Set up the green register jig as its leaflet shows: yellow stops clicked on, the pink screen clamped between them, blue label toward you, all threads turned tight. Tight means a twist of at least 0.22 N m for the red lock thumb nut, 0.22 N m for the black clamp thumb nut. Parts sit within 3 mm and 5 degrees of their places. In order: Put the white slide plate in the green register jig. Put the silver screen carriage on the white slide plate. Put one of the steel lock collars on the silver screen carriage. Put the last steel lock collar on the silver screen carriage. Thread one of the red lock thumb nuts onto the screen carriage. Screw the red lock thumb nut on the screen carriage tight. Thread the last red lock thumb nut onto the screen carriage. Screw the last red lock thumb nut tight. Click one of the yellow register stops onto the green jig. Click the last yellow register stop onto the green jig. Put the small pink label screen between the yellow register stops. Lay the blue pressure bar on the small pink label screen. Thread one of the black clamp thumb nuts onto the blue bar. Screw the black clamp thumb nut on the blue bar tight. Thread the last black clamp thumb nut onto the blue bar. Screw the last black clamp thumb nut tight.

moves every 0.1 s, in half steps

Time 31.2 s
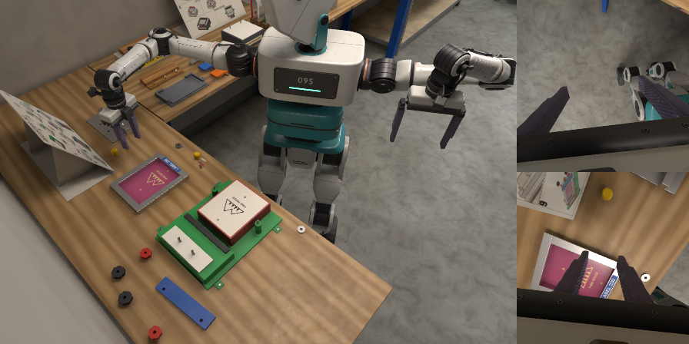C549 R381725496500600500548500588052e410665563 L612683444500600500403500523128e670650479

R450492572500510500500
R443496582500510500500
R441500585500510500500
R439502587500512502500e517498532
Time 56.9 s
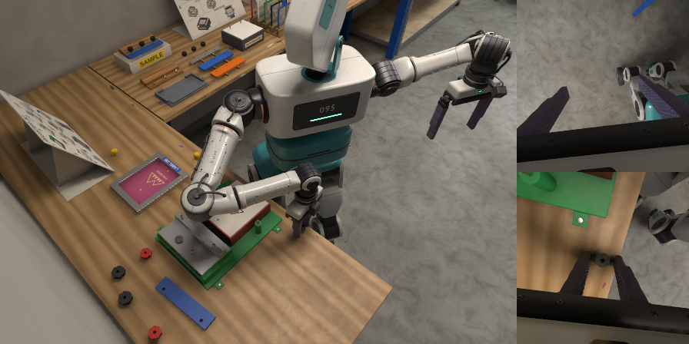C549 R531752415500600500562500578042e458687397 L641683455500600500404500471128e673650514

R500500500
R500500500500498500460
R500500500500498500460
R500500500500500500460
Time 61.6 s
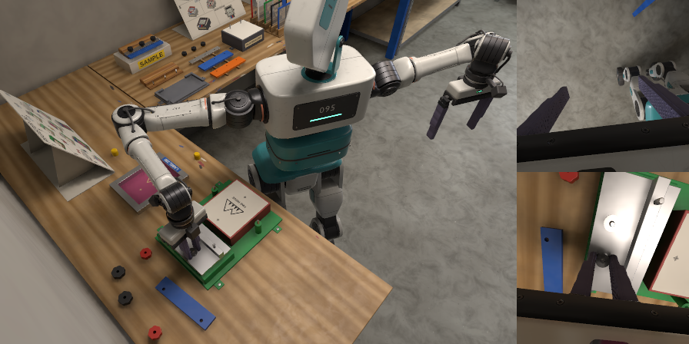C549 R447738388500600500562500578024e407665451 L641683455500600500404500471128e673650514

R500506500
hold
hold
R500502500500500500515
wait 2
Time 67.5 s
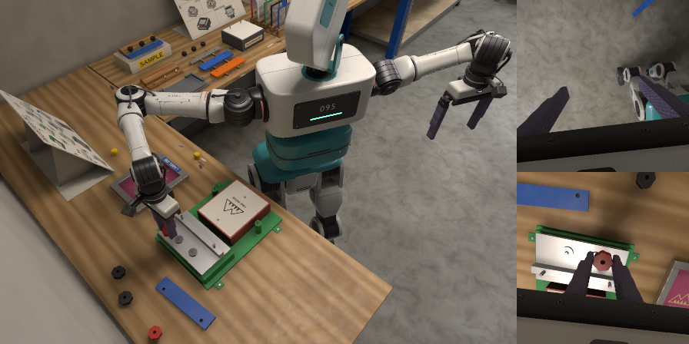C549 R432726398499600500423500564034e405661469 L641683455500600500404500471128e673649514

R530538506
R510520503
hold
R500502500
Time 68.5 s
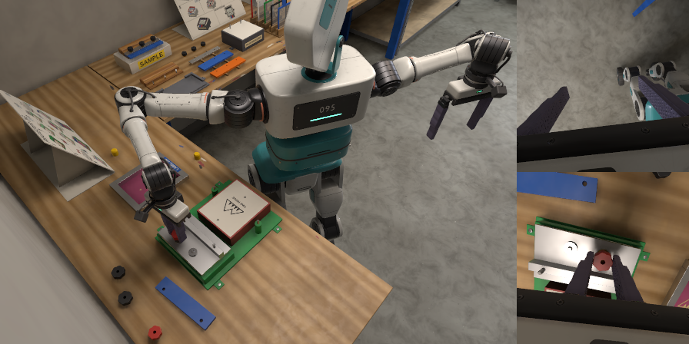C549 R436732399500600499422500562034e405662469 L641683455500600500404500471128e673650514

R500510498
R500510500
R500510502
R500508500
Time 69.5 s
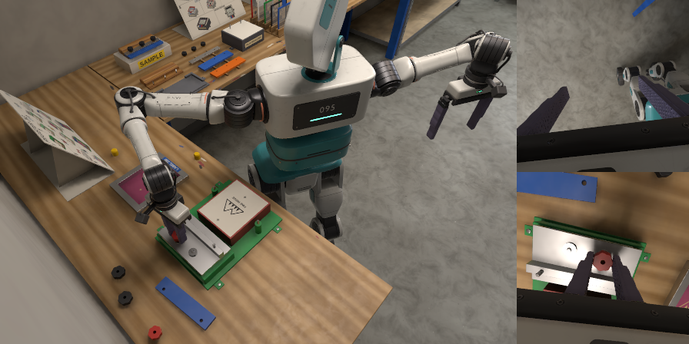C549 R436734399500600500422500562034e405661468 L641683455500600500404500471128e673650514

R500500500500546498500
R500502500500592498500
R500502500500606498500
R500502500500606498500e500500502
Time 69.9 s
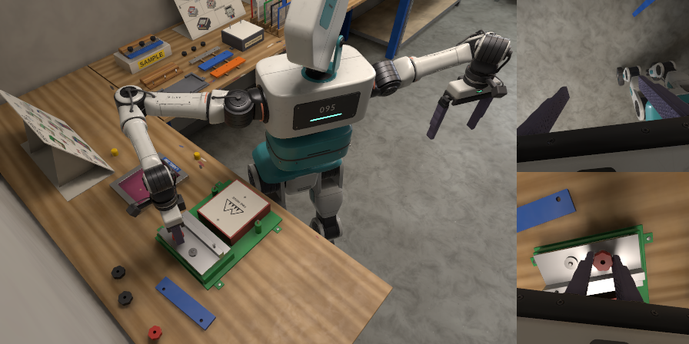C549 R436734399500600500465500594034e405660468 L641683455500600500404500471128e673650514

R500502500500608498500
R500502500500608498500e500506500
R500502500500608498500
R500500500498608498500
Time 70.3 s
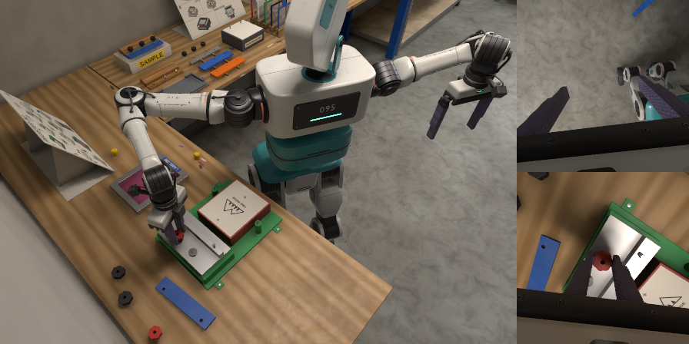C549 R436734399500600500545500589034e405661468 L641683455500600500404500471128e673650514

R500500500500608498500
R500500500500606500500
R500500500500606500500e500506498
R500498500500608498500
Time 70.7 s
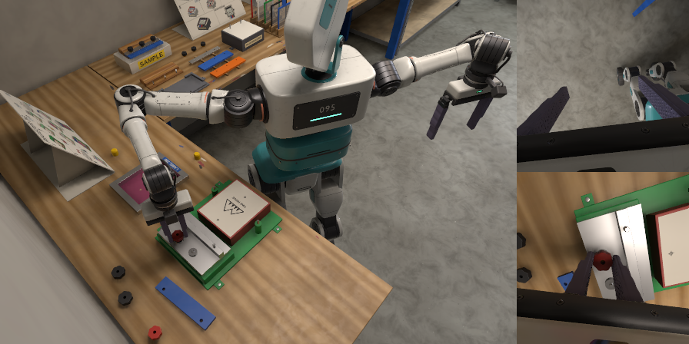C549 R436734399500600500596500528034e405661468 L641683455500600500404500471128e673650514

R500498500500608500500
R500498500500608500500
R500498500500608498500
R500498500500606498500e500500502
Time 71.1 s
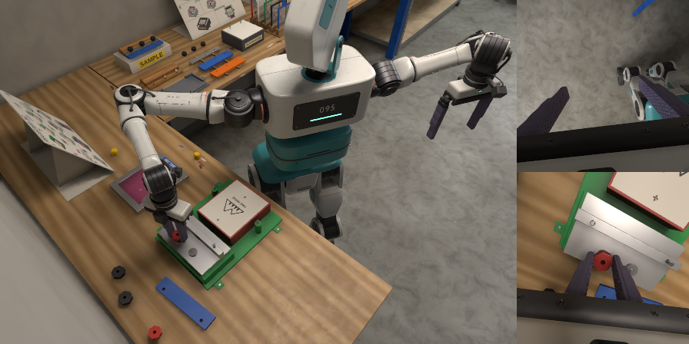C549 R436734399500600500591500458034e405660468 L641683455500600500404500471128e673650514

R500496500500606500500
R500496500500608498500
R500496500500608498500e500502502
R500496500500608500500
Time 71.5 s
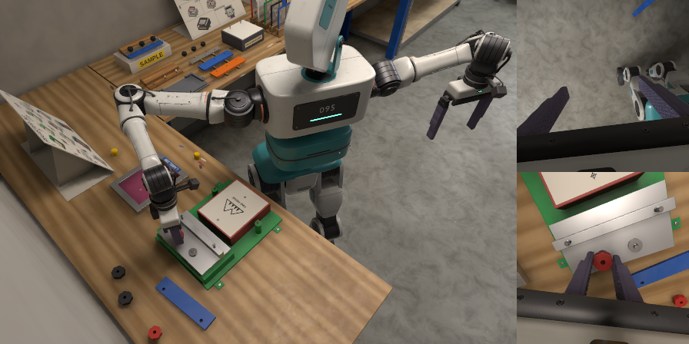C549 R436734399500600500521500402034e405660468 L641683455500600500404500471128e673650514

R500496500500608500500
R500494500500608500500e500502498
R500494500500608500500
R500494500500600500500
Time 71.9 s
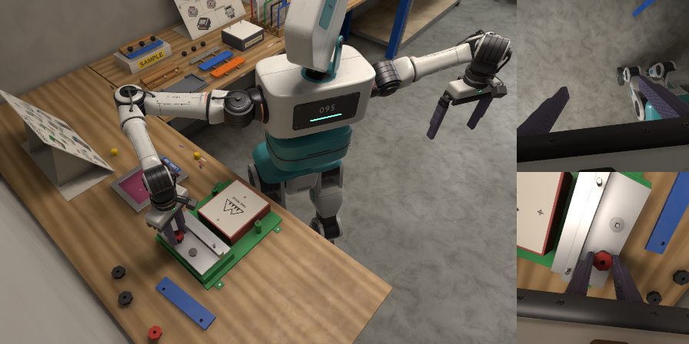C549 R436734399500600500443500418034e405660468 L640683455500600500404500471128e673650514

R500494500500562500500
hold
hold
hold
R500500500
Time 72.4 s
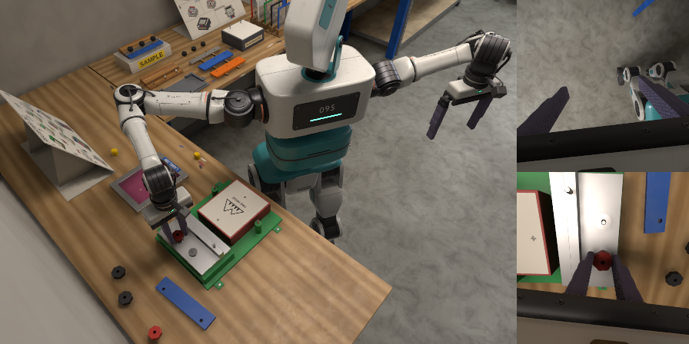C549 R436734399500600500423500437034e406659468 L640683455500600500404500471128e673650514

hold
hold
hold
R500500500500500500512
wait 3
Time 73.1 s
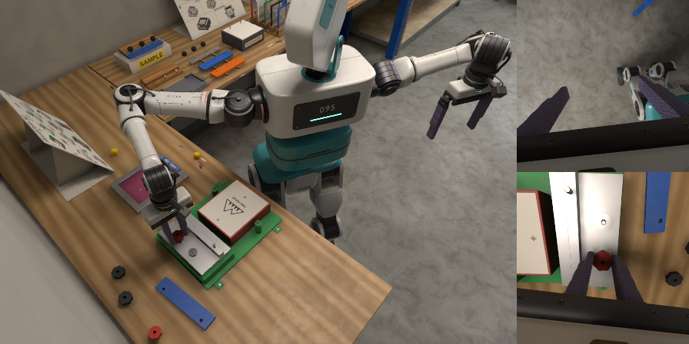C549 R436734399500600500423500437034e406659468 L641683455500600500404500471128e673650514

hold
hold
R500498502500484500500
R500498500500440500500
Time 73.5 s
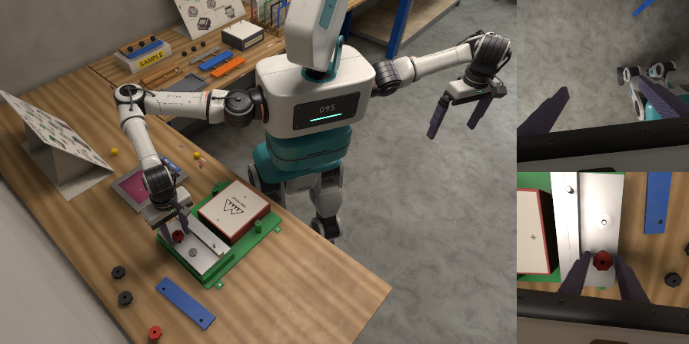C549 R436734399500600500426500433046e406659468 L641683455500600500404500471128e673650514

R500498500500404500500
R500500500500392500500e500504498
R500502500500392500500
R500502500500392500500
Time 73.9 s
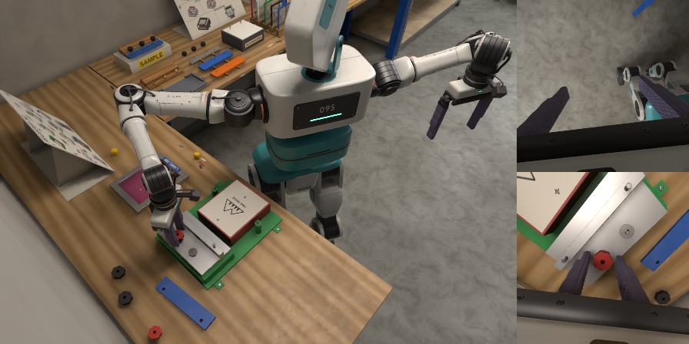C549 R436734399500600500494500400046e406659468 L641683455500600500404500471128e673650514

R500500500498390500500e500504504
R500500500498390500500
R500500500500390502500
R500500500500392502500
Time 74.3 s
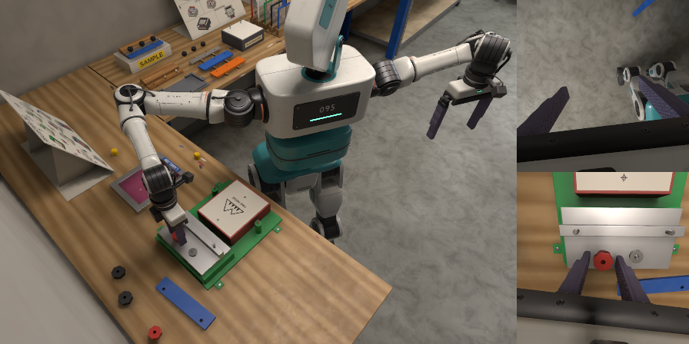C549 R436734399500600500570500429046e405659468 L641683455500600500404500471128e673650514

R500500500500392500500e500504500
R500500500500390500500
R500500500500390500500
R500500500500390500500e500502500
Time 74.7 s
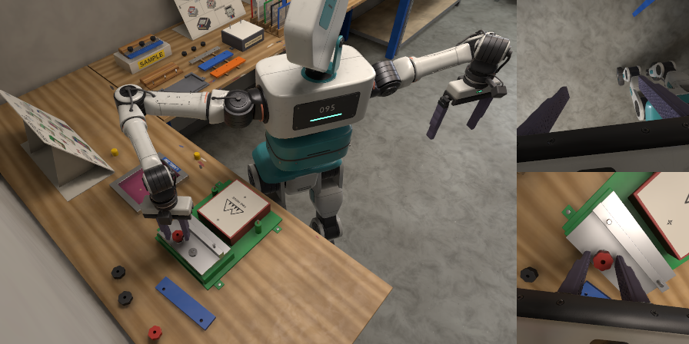C549 R436734399500600500600500504046e405660468 L641683455500600500404500471128e673650514

R500500500500392500500
R500500500500392500500
R500500500500390500500e500504500
R500500500500390500500
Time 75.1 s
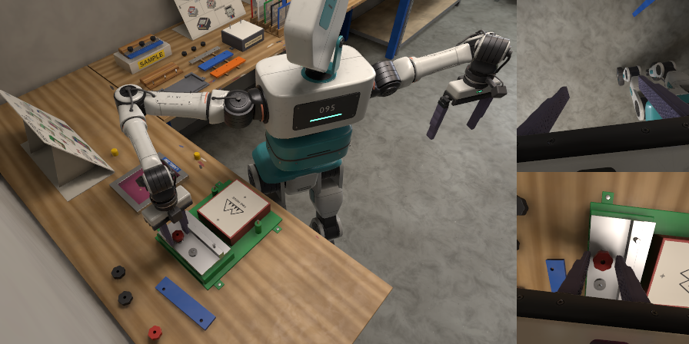C549 R436734399500600500564500577046e405660468 L641683455500600500404500471128e673650514

R500500500500392500500
R500500500500392500500e500502498
R500500500500390500500
R500500500500390500500
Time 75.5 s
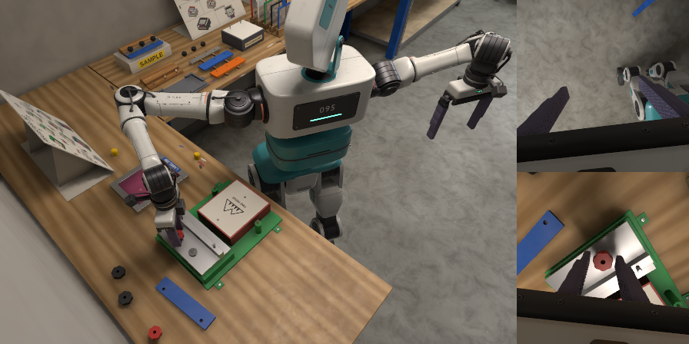C549 R436734399500600500486500599046e405660468 L641683455500600500404500471128e673650514

R500500500500392500500e500504498
R500500500500392500500
R500500500500390500500
R500500500500390500500e500502498
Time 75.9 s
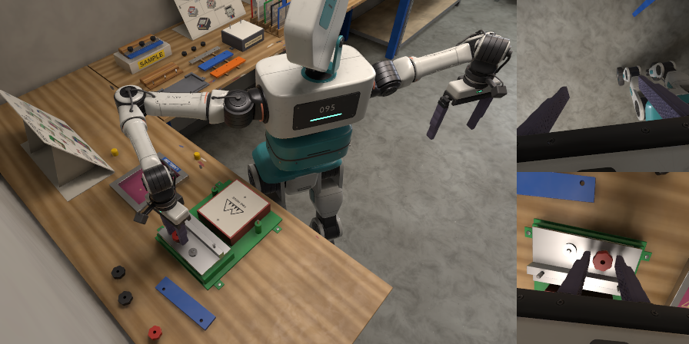C549 R436734399501600500417501556046e405660468 L641683455500600500404500471128e673650514

R500500500500390502500
R500500500500390502500
R500500500500408500460e500504498
R500500498500448500460
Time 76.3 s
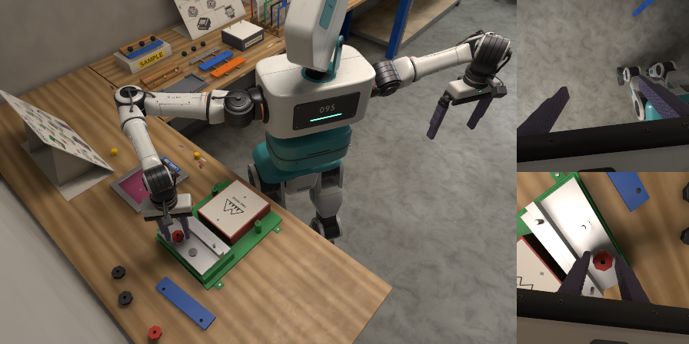C549 R436734399500600500402500481046e405661468 L641683455500600500404500471128e673650514

R500500500500482500460
R500500502500496500465
hold
hold
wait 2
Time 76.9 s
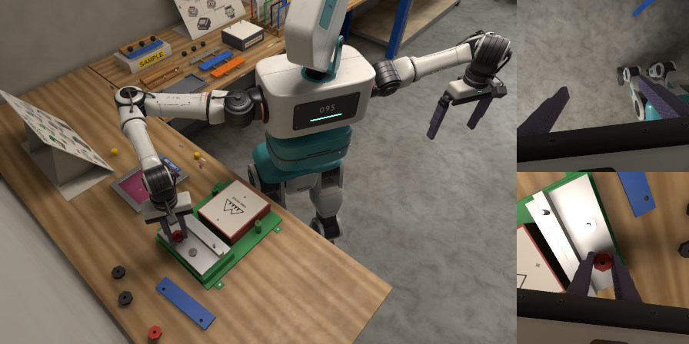C549 R436734399500600500404500473031e405661468 L641683455500600500404500471128e673650514

R500500500500548500500
R500500500500594500500
R500500502500608500500e500504500
R500500502500610500500
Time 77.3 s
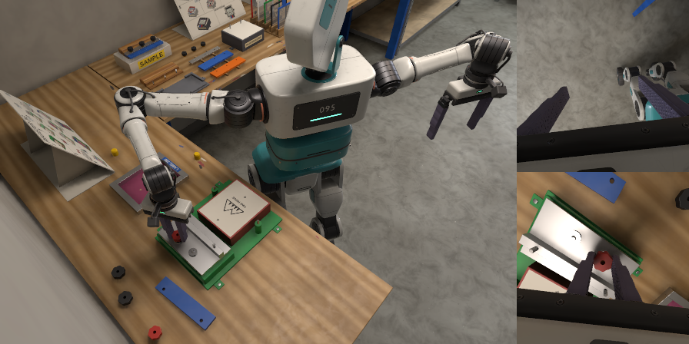C549 R436734399500600500407500538031e405661468 L641683455500600500404500471128e673650514

R500500502500610500500
R500500500500608498500
R500500500500608498500e500500502
R502500500500610500500
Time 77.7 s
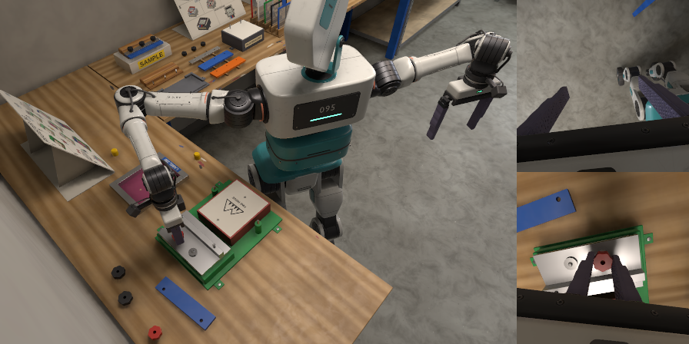C549 R435734399500600500466500594031e405661468 L641683455500600500404500471128e673650514

R502500500500610498500
R502500500500610498500e500502500
R502500500500610498500
R502500500498610498500
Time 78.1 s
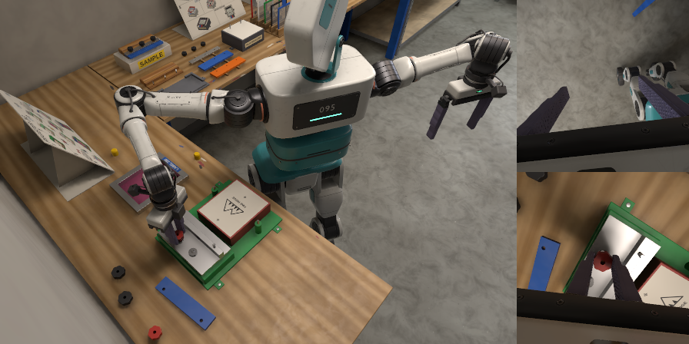C549 R435734399500600500547500588031e405660468 L640683455500600500404500471128e673650514

R502500498500610500500
R502500498500610498500e500504498
R500500498498608498500
R500500498498608500500
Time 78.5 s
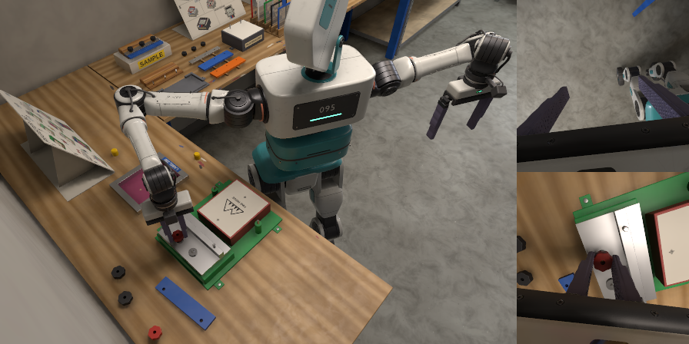C549 R436734399500600500597500525031e405660468 L641683455500600500404500471128e673650514

R500500498498610500500
R500500498498610500500e500502502
R500500498498610500500
R500500498498610500500
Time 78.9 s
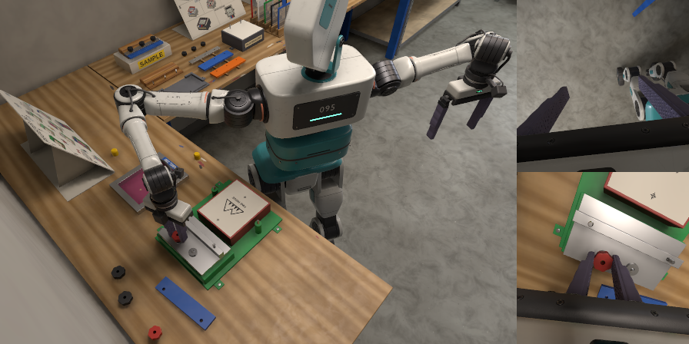C549 R436734399500600500583500445031e405660468 L641683455500600500404500471128e673650514

R498500498500610500500
R498500498500610500500e500500500
R498500498498610500500
R498500498500610500500e500500500
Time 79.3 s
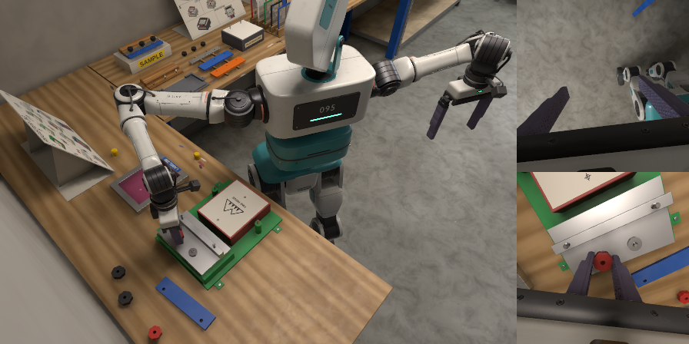C549 R436734399500600500514500401031e406659468 L641683455500600500404500471128e673650514

R498500500500608500500
R498500500500608500500e500504500
R498500500500610500500
R498500500500604500514
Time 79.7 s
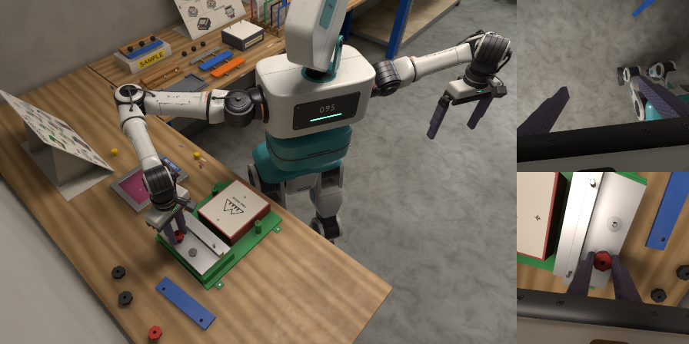C549 R436734399500600500437500422031e406659468 L641683455500600500404500471128e673650514

R498500500500566500500
R498500500500526500500
hold
hold
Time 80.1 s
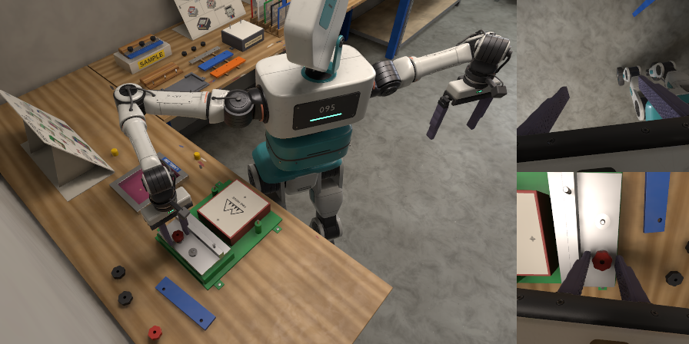C549 R435734399500600500422500437045e406659468 L641683455500600500404500471128e673650514

hold
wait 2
R502500500500454500500
R502500500500406500500e498506504
R500500500500392500500
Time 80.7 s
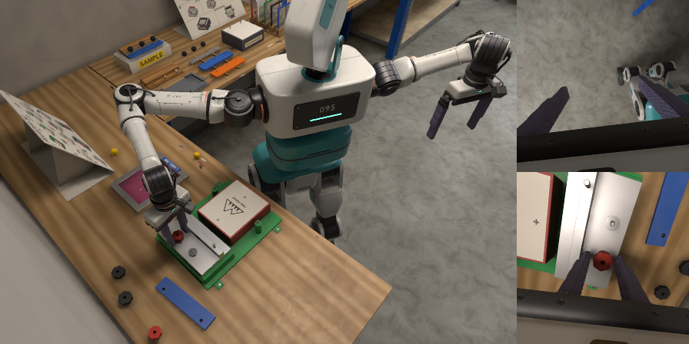C549 R436734399500600500449500414045e405659468 L641683455500600500404500471128e673650514

R500500500500392500500
R500500500500390500500
R500500500498390500500e500504504
R500500500498390500500
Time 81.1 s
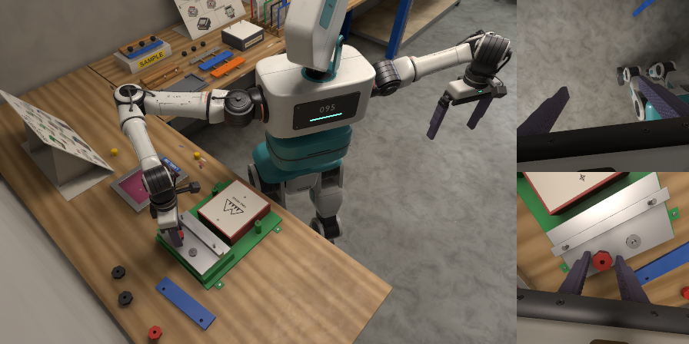C549 R436734399501600500529500404045e405659468 L641683455500600500404500471128e673650514

R500500500500390502500
R500500500500392502500
R500500500500392500500e500504500
R500500502500390500500
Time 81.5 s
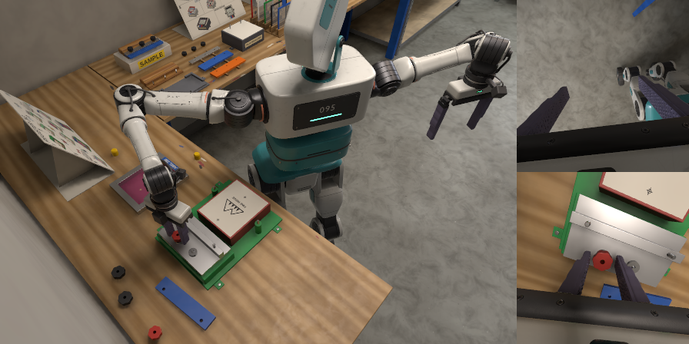C549 R436734399500600500590500457045e406660468 L641683455500600500404500471128e673650514

R500500500500390500500
R500500500500392500500e500502500
R500500500500392500500
R500500500500390500500
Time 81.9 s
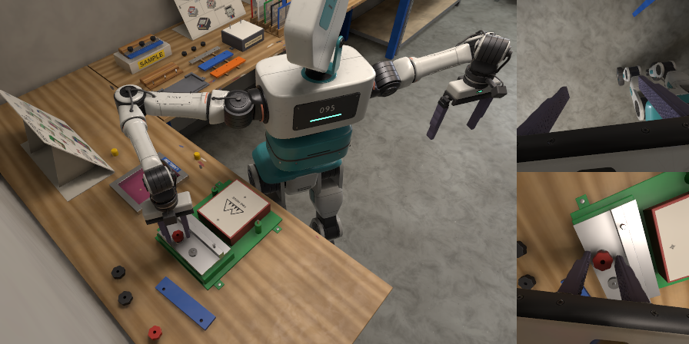C549 R436734399500600500592500538045e405660468 L641683455500600500404500471128e673650514

R500500500500390500500e498506504
R500500500500390500500
R500500500500390500500
R500500500500392500500
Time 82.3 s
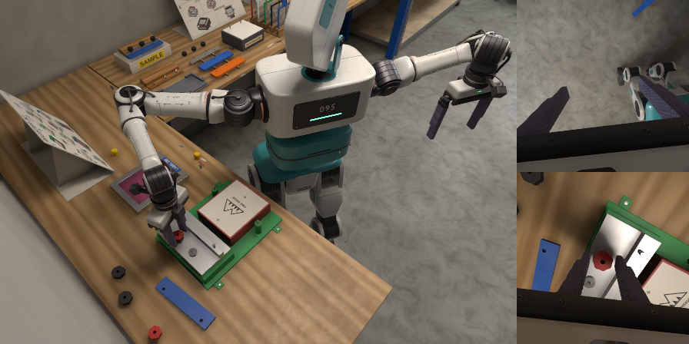C549 R436734399500600500533500594045e405660468 L641683455500600500404500471128e673649514

R500500500500392500500e500506500
R498500500500390500500
R500500500500390500500
R500500500500392500500
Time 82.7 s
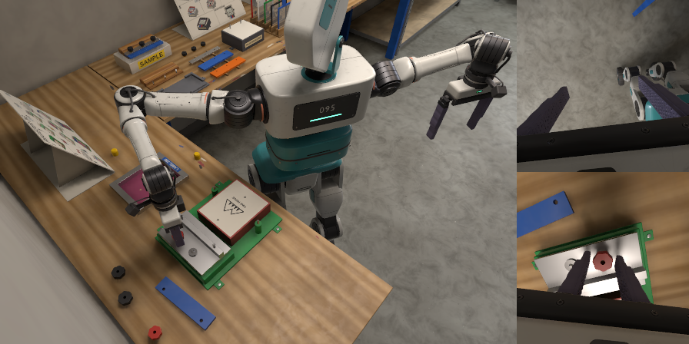C549 R436734399500600500452500588045e405661468 L641683455500600500404500471128e673650514

R500500500500392500500e500502498
R500500500500390502500
R500500500500390502500
R500500500500392500500e500504498
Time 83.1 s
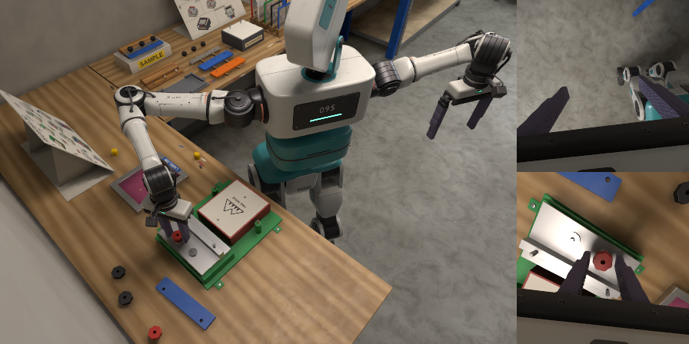C549 R436734399500600500403500523045e405660468 L641683455500600500404500471128e673650514

R500500500500398500460
R500500500500434500460
R500500500500474500460
hold
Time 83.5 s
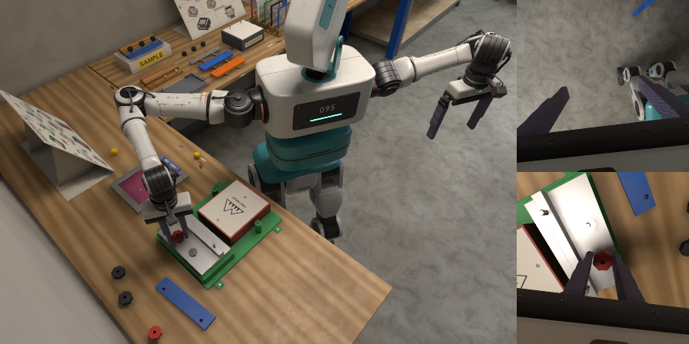C549 R436734399500600500404500473034e405661468 L641683455500600500404500471128e673650514

R500500500500500500490
R500500500500500500490
R500500500500500500490
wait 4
R500500500500546500500
R500500500500594500500e500506498
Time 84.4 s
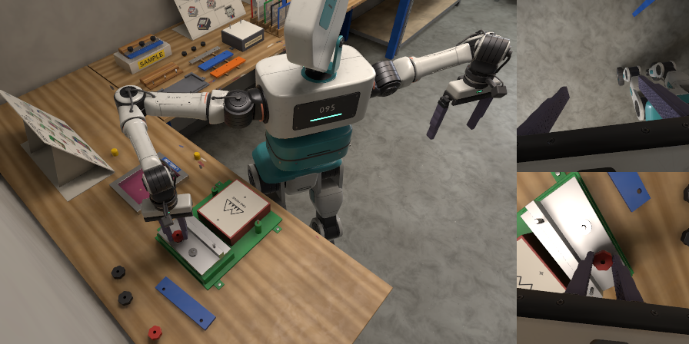C549 R436734399500600500400500497034e405661468 L641683455500600500404500471128e673650514

R500500500500608500500
R500500500500608500500
R500500500500610500500
R500500500500610500500e500504498
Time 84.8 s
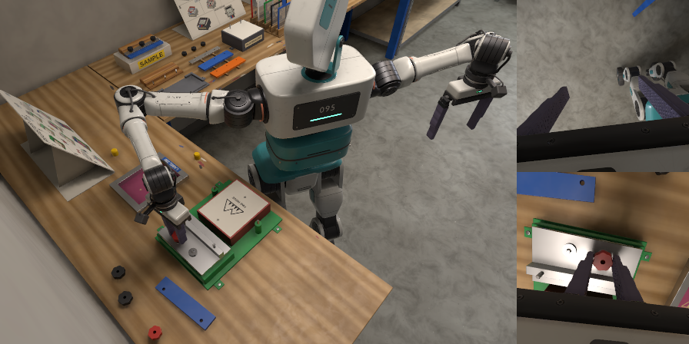C549 R436734399500600500431500572034e405660468 L641683455500600500404500471128e673650514

R500500500500610500500
R500500500500610500500
R500500500500610500500
R500500500500610500500
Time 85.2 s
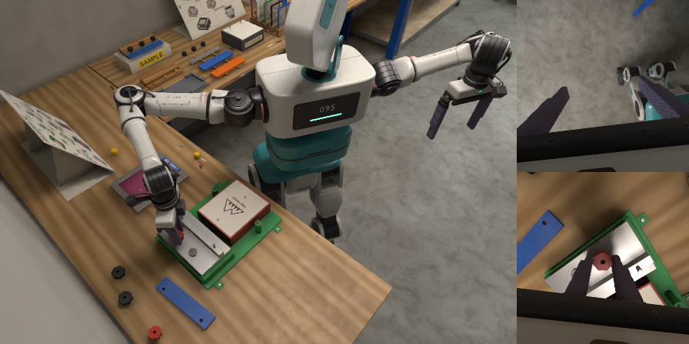C549 R436734399500600500507500600034e405660468 L641683455500600500404500471128e673650514

R500500500500608498500e500502502
R500500500500608498500
R500500500500610500500
R500500500500610500500e500498500
